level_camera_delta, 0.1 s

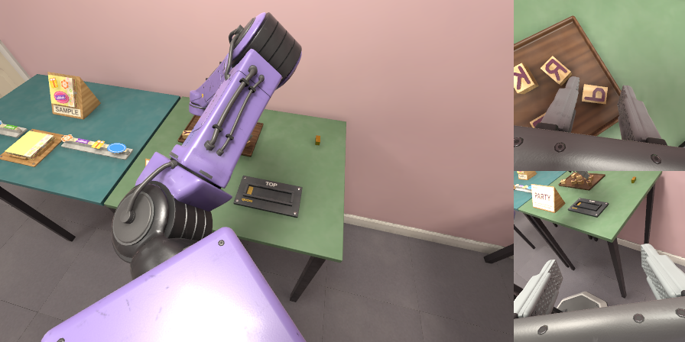R 341 383 -71, -40 43 81, 91 6 41, 94. L -48 583 628, 48 82 32, 56 -1 -83, 47. Base. Head 56 52. Camera 1493, 0 79 61, 100 0 0

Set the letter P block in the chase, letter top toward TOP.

R500500499 L499505503500499501500 B500500500 E500500
